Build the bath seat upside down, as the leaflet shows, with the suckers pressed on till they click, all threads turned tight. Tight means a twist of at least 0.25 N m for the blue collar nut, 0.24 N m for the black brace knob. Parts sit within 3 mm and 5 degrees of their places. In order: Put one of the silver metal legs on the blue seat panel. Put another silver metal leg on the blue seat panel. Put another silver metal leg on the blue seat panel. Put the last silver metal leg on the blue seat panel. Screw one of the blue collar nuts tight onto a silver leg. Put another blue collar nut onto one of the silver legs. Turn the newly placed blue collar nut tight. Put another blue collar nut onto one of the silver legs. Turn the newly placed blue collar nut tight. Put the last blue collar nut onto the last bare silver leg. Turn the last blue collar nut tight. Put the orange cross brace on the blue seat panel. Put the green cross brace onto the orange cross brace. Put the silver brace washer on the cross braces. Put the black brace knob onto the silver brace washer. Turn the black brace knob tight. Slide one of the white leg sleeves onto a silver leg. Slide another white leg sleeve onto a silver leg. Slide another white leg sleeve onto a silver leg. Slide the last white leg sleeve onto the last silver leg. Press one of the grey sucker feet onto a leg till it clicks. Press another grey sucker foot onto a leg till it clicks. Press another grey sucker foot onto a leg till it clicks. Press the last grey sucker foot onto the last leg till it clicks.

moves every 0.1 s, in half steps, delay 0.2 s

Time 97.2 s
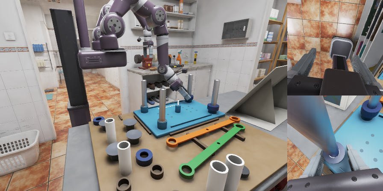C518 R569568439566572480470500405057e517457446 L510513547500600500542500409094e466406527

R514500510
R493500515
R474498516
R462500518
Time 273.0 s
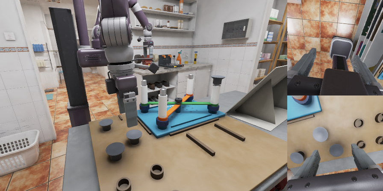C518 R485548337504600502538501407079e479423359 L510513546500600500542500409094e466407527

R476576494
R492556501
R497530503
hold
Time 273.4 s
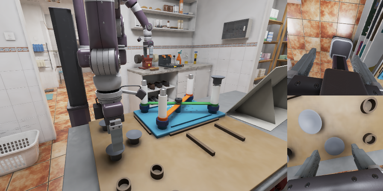C518 R477565334500600501538501408079e474437350 L510513546500600500542500409094e466407527

hold
hold
hold
hold
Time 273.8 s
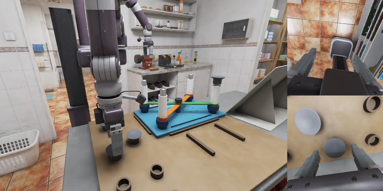C518 R476567334500600500538500408079e474441349 L510513546500600500542500409094e466407527

R500500500
hold
hold
R499518503
R497538503498502501500
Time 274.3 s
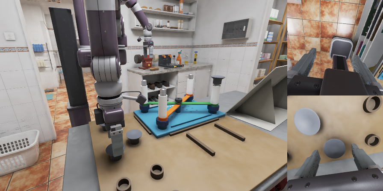C518 R476568334500600500538500408079e474441349 L510513546500600500542500409094e466407527

R496540501
R496532501
R497516503
hold
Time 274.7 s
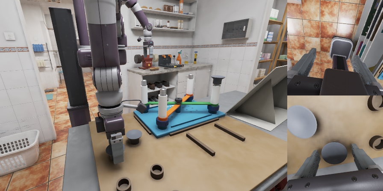C518 R476574334500600500537500407079e475447347 L510513546500600500542500409094e466407527

R499498503
hold
R500498500500500500460
R500498500500500500460
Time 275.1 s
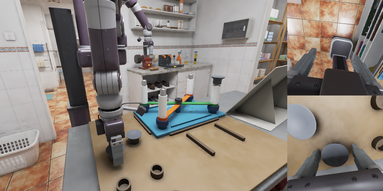C518 R476576334500600500537500407079e475449347 L510513546500600500542500409094e466407527

R499498503500500500460
R499498503500500500490
R499496503500500500490
R501478502500500500490
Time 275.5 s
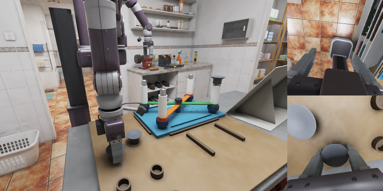C518 R476576334500600500537500407058e475449347 L510513546500600500542500409094e466407527

R504458505
R517436517
R531422532
R542420545
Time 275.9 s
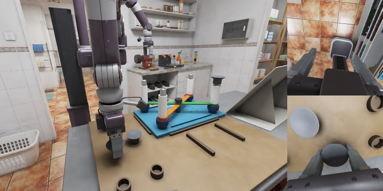C518 R477570335500600500537500407058e475445348 L510513546500600500542500409094e466407527

R550424550
R553428553
R556428554
R556428556
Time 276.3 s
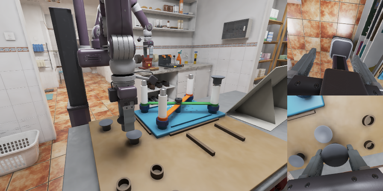C518 R487553344500600499537499407058e482428357 L510513546500600500542500409094e466407527

R555428557
R554428555
R554428555
R553432551
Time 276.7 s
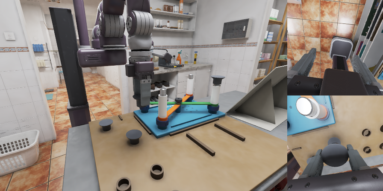C518 R499537355499600499537499407058e490414371 L510513546500600500542500409094e466407527

R549438548
R537460538
R525484527
R513498512
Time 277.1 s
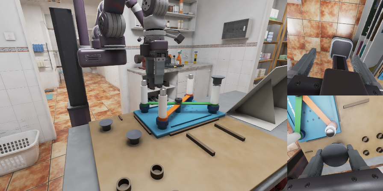C518 R511524365499600499537499407058e492403387 L511513546500600500542500409094e466407527

R503500503
hold
hold
hold
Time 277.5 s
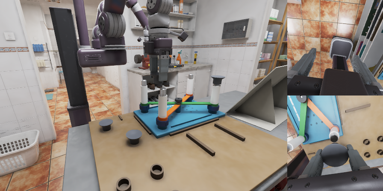C518 R513523367499600500537500407058e493402390 L511513546500600500542500409094e466407527

hold
R496496501
hold
R496498501
hold
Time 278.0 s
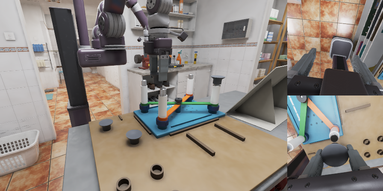C518 R513523368499600500537500407058e493402390 L511513546500600500542500409094e466407527

hold
R511508507
R523518511
R524522508
R517522505
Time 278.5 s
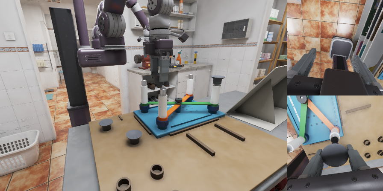C518 R515524368499600500537500407058e494402390 L510513546500600500542500409094e466407527

R508522504
R499520503
R496520501
R496520501
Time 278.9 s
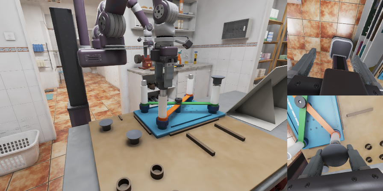C518 R519530369499600500537500407058e500406388 L511513546500600500542500409094e466407527

R498518501
R498516501
R496518501
R496522501
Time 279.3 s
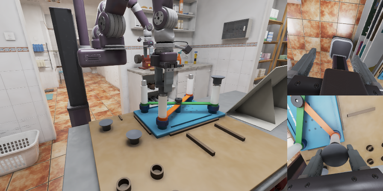C518 R518534369500600500537500407058e502410386 L510513546500600500542500409094e466407527

R496522501
hold
hold
R496518501
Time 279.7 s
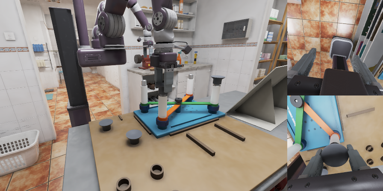C518 R518534369500600499537499407058e503410385 L510513547500600500542500409094e466407527

R496512501
R496508501
R496504501
R496498501
R496494501
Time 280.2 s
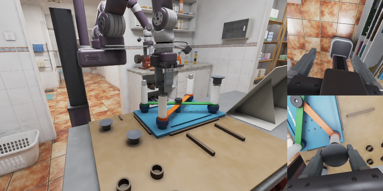C518 R518534369500600499537499407058e502410386 L510513546500600500542500409094e466407527

hold
hold
hold
R496498501500500500500
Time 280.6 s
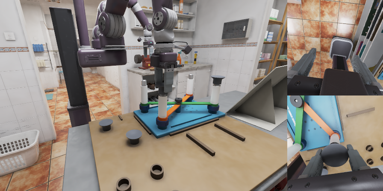C518 R518534369500600499537499407058e502410386 L511513546500600500542500409094e466407527

hold
hold
hold
R496498501500500500521
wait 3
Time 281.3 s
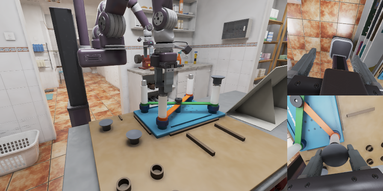C518 R518534369500600499537499407075e502410386 L511513546500600500542500409094e466407527

R498490501
R499470503
R490458497501496497500
R469468486505488492500
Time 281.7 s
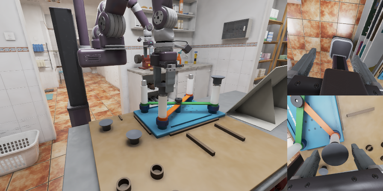C518 R518533369500600499537499407079e502409386 L511513546500600500542500409094e466407527

R453494475508480487500
R444534469509474484500
R441564466511472483500
R441574466510474486500
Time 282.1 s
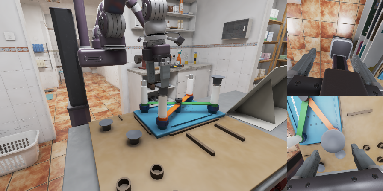C518 R512529365507600504547500412079e493405385 L510513546500600500542500409094e466407527

R444576467508478487500
R445578471507482489500
R448580474505486492500
R455582476502490495500
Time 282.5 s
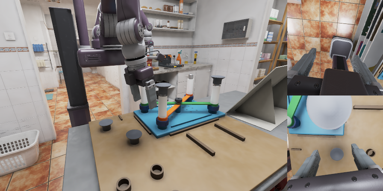C518 R499546358517598514562501421079e485419369 L511513546500600500542500409094e466407527

R468576482501494497500
R482560492500496500500
R492538496
R498516501
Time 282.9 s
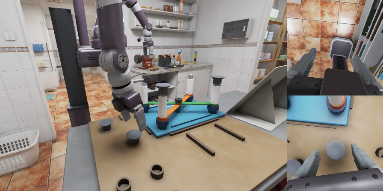C518 R491563354520596519567501425079e477437357 L510513546500600500542500409094e466407527

hold
hold
hold
hold
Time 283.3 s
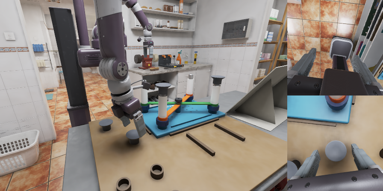C518 R490567354519596518567501426079e477442355 L510513546500600500542500409094e466407527

hold
R500498500
hold
hold
hold
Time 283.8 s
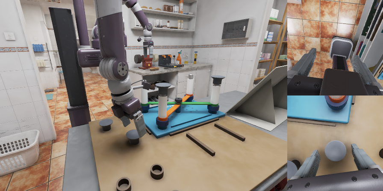C518 R490567353519597518567501426079e477442355 L510513546500600500542500409094e466407527

R498512501
R499524503
R497532503497500499500
R499534503
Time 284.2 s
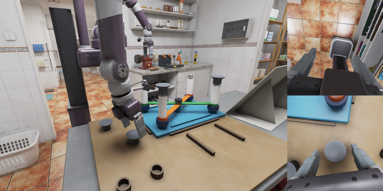C518 R490569353519596518567501426079e477443355 L510513546500600500542500409094e466407527

R499528503
R499518503
R498508501
hold
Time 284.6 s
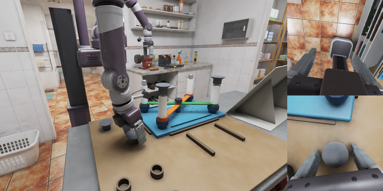C518 R490575354519597517567500426079e477450354 L510513546500600500542500409094e466407527

hold
R498498501500500500460
R498498501500500500460
R499498503500500500460
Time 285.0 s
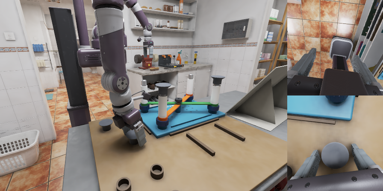C518 R490576354519597517567500426077e477451354 L510513546500600500542500409094e466407527

R499498503500500500490
R499494503500500500490
R498476501500500500490
R498454501
R499426503
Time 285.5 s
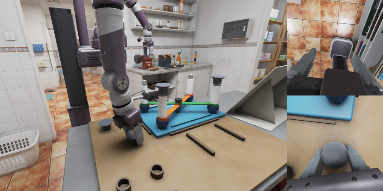C518 R490576354519597517567500426058e477450354 L510513546500600500542500409094e466407527

R499404504
R499394504
R500390506502500499500
R502390512
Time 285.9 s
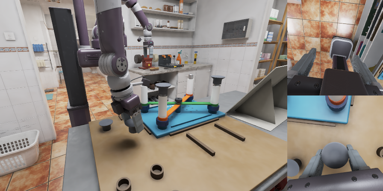C518 R490561353519597516567499426058e476436358 L510513546500600500542500409094e466407527

R507396521
R518410543
R529426568
R539448586
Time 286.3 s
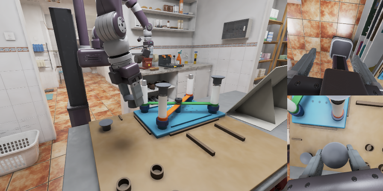C518 R491538355520597516567499426058e475415369 L510513546500600500542500409094e466407527

R544468597
R547482600
R549490599
R550494597
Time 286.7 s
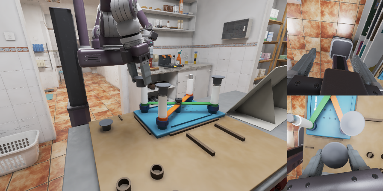C518 R499526372519597516567499426058e479404385 L510513546500600500542500409094e466407527

R554496595
R560496591
R567494586
R573492580
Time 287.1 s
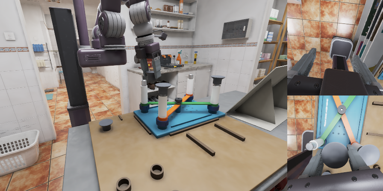C518 R511525393519597516567500426058e487402398 L510513546500600500542500409094e466407527

R577494577
R583494570
R588494566
R591492563
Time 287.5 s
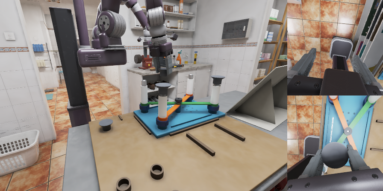C518 R527524411519597516567500426058e496402410 L510513546500600500542500409094e466407527

R590492561
R589492559
R584492555
R567492544
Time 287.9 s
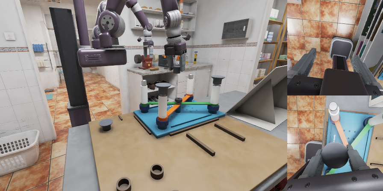C518 R547524424519597516567500426058e508403418 L511513546500600500542500409094e466407527

R545494531
R523496515
hold
hold
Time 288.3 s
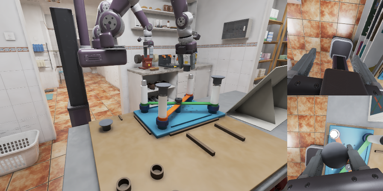C518 R561523433519597517567500426058e515406424 L511513546500600500542500409094e466407527

hold
R513504512
R527512527
R531518532
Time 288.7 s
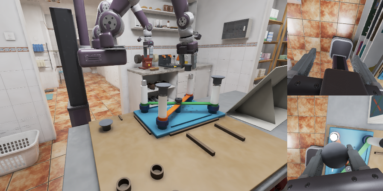C518 R562523434520597517567500426058e515407424 L510513546500600500542500409094e466407527

R527520527
R516522515
R504522505
R497522499
